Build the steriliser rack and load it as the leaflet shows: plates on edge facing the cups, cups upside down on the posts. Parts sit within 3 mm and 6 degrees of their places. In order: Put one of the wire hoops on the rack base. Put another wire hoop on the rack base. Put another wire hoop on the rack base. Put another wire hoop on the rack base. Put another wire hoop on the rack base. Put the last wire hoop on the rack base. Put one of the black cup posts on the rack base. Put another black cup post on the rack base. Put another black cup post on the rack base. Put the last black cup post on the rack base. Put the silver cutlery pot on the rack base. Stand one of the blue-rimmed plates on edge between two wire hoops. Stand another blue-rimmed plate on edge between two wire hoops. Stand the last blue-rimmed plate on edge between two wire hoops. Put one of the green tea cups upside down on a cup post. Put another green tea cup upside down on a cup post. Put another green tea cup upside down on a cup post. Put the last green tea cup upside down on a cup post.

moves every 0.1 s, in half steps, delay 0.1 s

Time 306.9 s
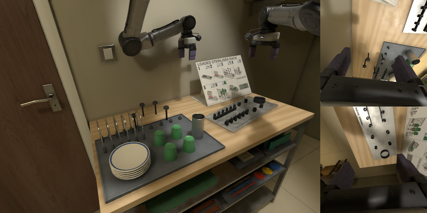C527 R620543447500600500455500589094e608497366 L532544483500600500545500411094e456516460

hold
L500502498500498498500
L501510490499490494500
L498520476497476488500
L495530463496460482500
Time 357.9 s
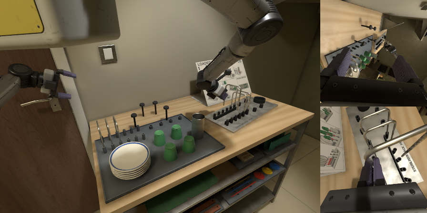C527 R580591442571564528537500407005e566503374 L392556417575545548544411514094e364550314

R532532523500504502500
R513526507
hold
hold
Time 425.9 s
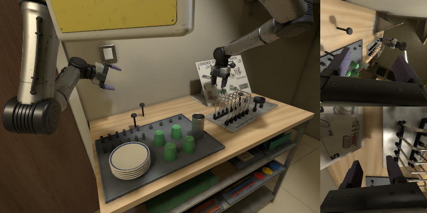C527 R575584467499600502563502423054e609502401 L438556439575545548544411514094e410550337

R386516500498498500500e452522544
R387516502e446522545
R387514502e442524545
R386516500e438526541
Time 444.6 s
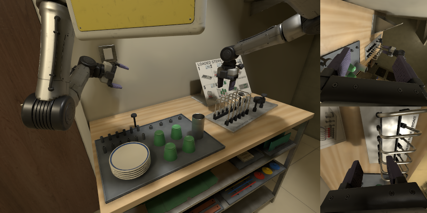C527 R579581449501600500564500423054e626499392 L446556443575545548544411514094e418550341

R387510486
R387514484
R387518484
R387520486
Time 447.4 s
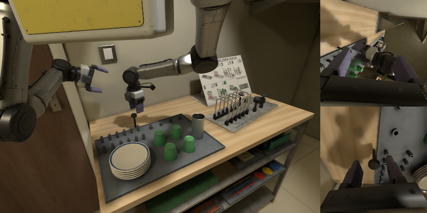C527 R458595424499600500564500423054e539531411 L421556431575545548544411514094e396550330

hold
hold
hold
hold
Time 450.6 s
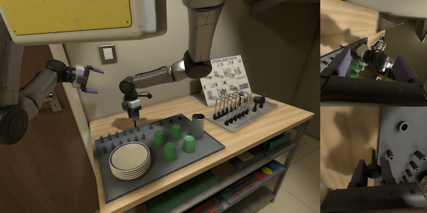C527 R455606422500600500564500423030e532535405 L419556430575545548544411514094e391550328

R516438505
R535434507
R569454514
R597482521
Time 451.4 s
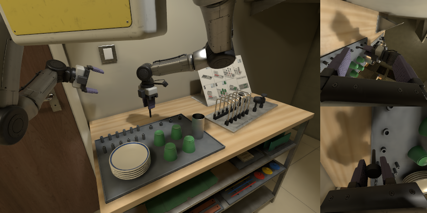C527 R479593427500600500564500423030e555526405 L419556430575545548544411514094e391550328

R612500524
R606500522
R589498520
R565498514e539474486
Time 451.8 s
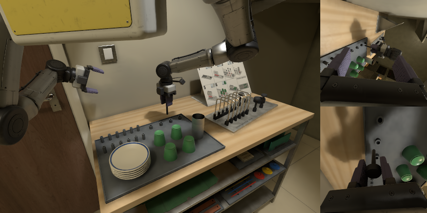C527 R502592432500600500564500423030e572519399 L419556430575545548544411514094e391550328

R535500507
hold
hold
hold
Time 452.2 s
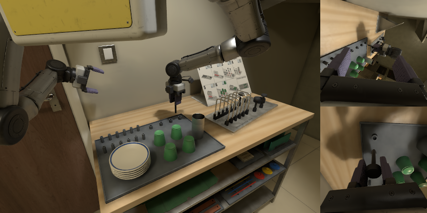C527 R511592434500600500564500423030e577516397 L419556430575545548544411514094e391550328

B501499500
B504495500
B511487500
B520477500
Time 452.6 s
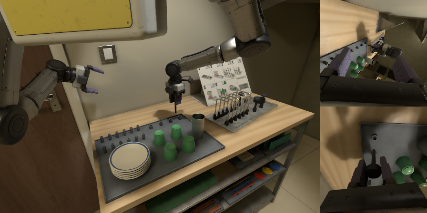C527 R511592435500600500564500423030e578516398 L419556430575545548544411514094e392550328

B528467500
B534459500
B539454500
B543450500
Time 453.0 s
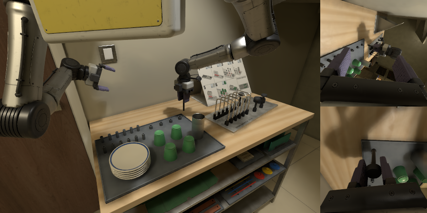C527 R526592441500600500564500423030e592516404 L434556437575545548544411514094e406550335

B545448500
B544448500
B542450500
B539455500
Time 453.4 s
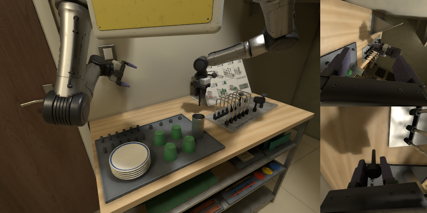C527 R551592454500600500564500423030e617516417 L459556450575545548544411514094e431550347

R498500500 B534461500
B527469500
B519477500
B510487500
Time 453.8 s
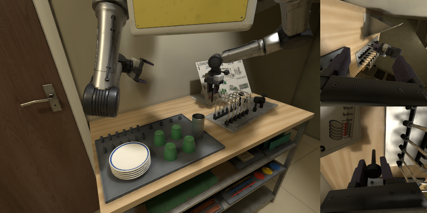C527 R571592464500600500564500423030e636516426 L479556460575545548544411514094e450550357

hold
hold
hold
hold
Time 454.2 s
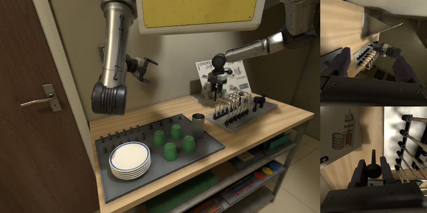C527 R574592465500600500564500423030e640516428 L482556461575545548544411514094e454550358

hold
hold
hold
R522490504
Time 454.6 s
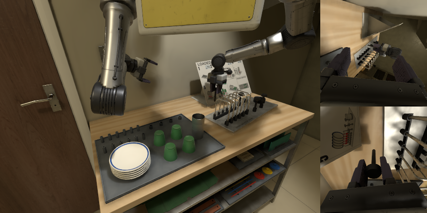C527 R574592465500600500564500423030e640516428 L482556461575545548544411514094e454550358

R545480510
R575468517
R591460520
R600454523
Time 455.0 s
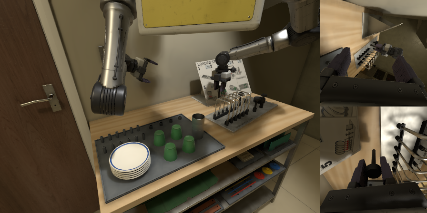C527 R582589467500600500564500423030e645512426 L482556461575545548544411514094e454550358

R602454523
R604456524
R602462523
R598494523
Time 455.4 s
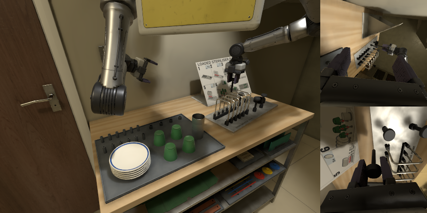C527 R603580472500600500564500423030e656502418 L482556461575545548544411514094e454550358

R594530523
R587560518
R575570515
R549568511e487522507
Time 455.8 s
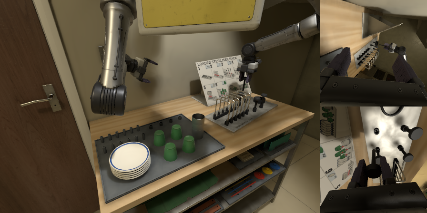C527 R622583476500600500564500423030e660500414 L482556461575545548544411514094e454550358

R524558506
R508532503
R502512500
hold
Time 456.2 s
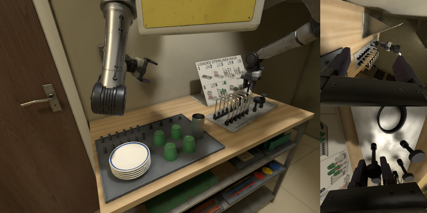C527 R629595478500600500564500423030e657504415 L482556461575545548544411514094e454550358

hold
R498500500
R498504500
R500510500
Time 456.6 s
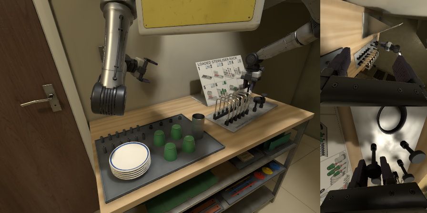C527 R629595478500600500564500423030e657504415 L482556461575545548544411514094e454550358

R500512500
R500512500
R500510502
R500512502
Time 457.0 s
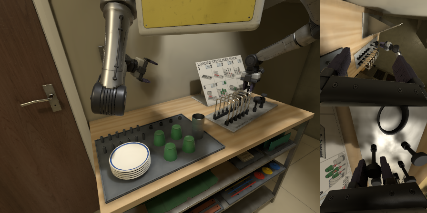C527 R629597478500600500564500423030e656506415 L482556461575545548544411514094e454550358

R500512500
R500512500
R500510500
R500510500
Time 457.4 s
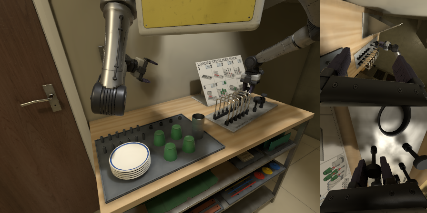C527 R629600478500600500564500423030e655507416 L482556461575545548544411514094e454550358

R500512500
R500512500
R500510500
R500510500
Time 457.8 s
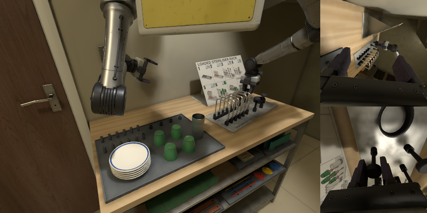C527 R629602478500600500564500423030e654508416 L482556461575545548544411514094e454550358

R500508500
hold
hold
hold
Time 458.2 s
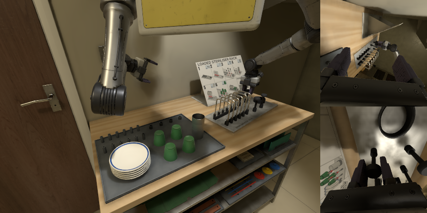C527 R629603478500600500564500423030e654509416 L482556461575545548544411514094e454550358

R500502500500500500524
hold
hold
hold
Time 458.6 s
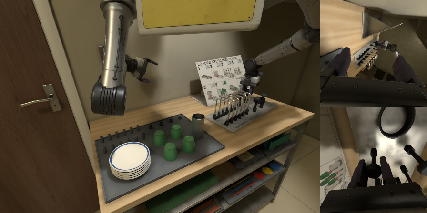C527 R629603478500600500564500423030e654509416 L482556461575545548544411514094e454550358

hold
hold
hold
hold
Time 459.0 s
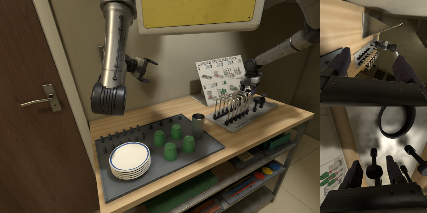C527 R629603478500600500564500423054e654509416 L482556461575545548544411514094e454550358

hold
hold
hold
hold
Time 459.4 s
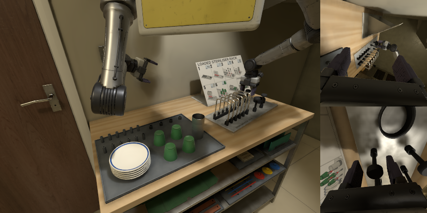C527 R629603478500600500564500423054e654509416 L482556461575545548544411514094e454550358

hold
hold
R500476500
R496452498500500500525
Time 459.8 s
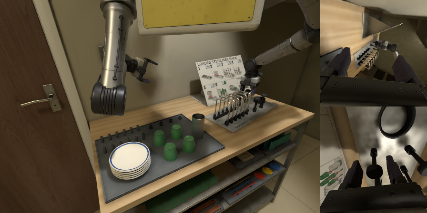C527 R629603478500600500564500423054e654509416 L482556461575545548544411514094e454550358

R485430487
R467426471
R444438453
R427454439e518480480
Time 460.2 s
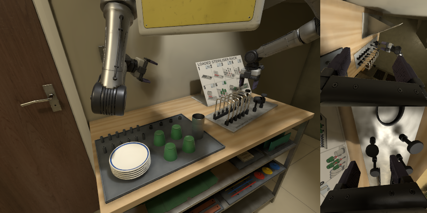C527 R625589474500600500564500423072e659503413 L482556461575545548544411514094e454550358

R418466430e511488485
R416472428
R414480428
R414488426
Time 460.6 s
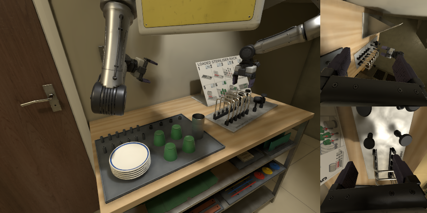C527 R608582460500600500564500423079e662501409 L482556461575545548544411514094e454550358

R414494426
R414498428
R412500428
R412500428
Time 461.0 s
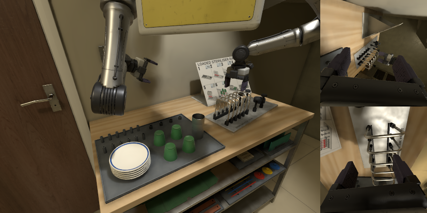C527 R591581445500600500564500423079e659506409 L482556461575545548544411514094e454550358

R412500426
R414502426
R414502426
R414502428
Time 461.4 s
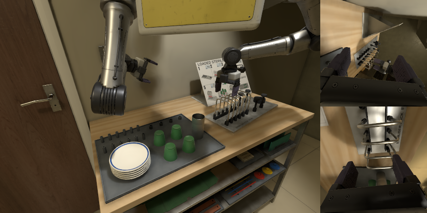C527 R573581430500600500564500423079e652516412 L482556461575545548544411514094e454550358

R414506428
R412512428e426566513
R414516428e421566509
R414518428
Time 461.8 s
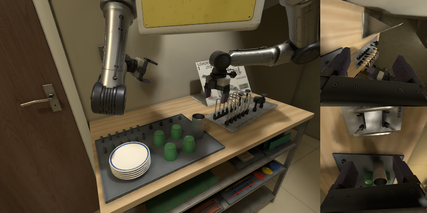C527 R556583415500600500564500423079e639529414 L482556461575545548544411514094e454550358

R416520428
R418520430
R433516444
R452512457
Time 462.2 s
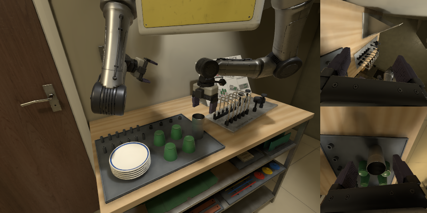C527 R539587401500600500564500423079e622542413 L482556461575545548544411514094e454550358

R474506478
hold
hold
hold
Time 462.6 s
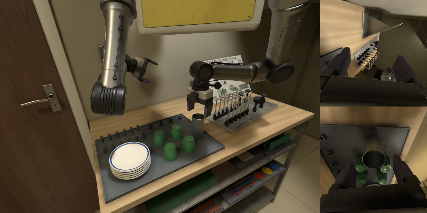C527 R534588396500600500563500423079e614547411 L482556461575545548544411514094e454550358

hold
R498516498
R496532498
R498544498
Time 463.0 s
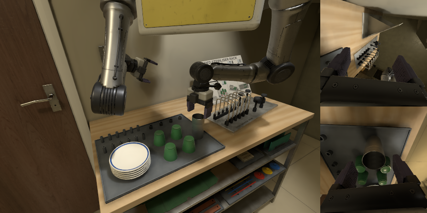C527 R534590396500600500564500423079e614547411 L482556461575545548544411514094e454550358

R498546500
R500546500
R500538498
R500522500
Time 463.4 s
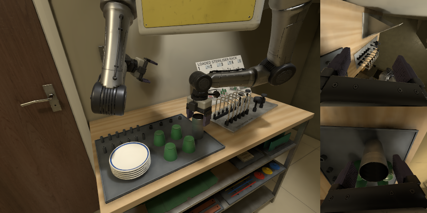C527 R533599396500600500564500423079e614548409 L482556461575545548544411514094e454550358

R500508500
hold
R500500500500500500473
hold
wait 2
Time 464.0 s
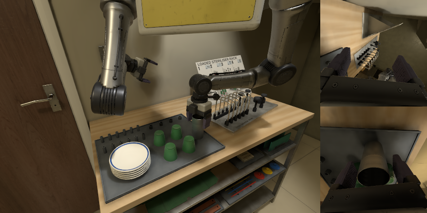C527 R533601396500600500564500423079e614548408 L482556461575545548544411514094e454550358

hold
hold
hold
R500500500500500500495
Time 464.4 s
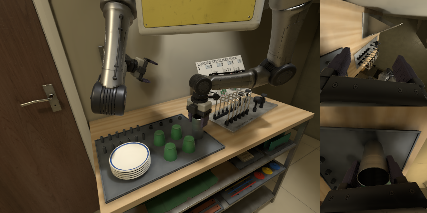C527 R533601396500600500564500423055e614548408 L482556461575545548544411514094e454550358

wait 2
R500476500
R504450502
R516428518
R533420535
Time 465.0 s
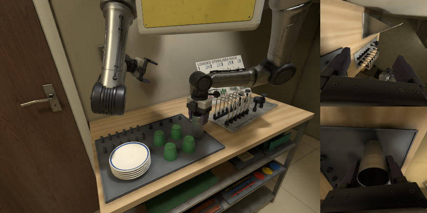C527 R534596396500600500564500423055e614548409 L482556461575545548544411514094e454550358

R549420553
R559426562
R564432566
R564434568
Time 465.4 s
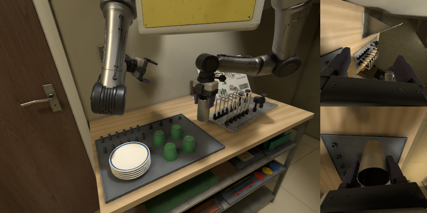C527 R542580406500600500564500423055e623540415 L482556461575545548544411514094e454550358

R564434568
R566438568
R570452571
R577466575
